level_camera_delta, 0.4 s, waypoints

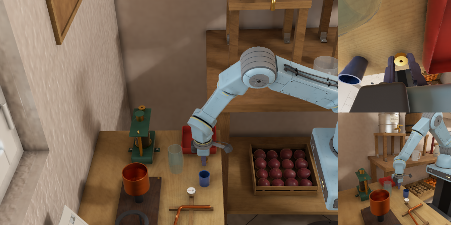R 58 1198 1201, 2 100 2, 7 -2 100, 25. Camera 1224, -4 62 78, 100 6 0

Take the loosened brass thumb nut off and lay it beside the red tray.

R500507500500500500512
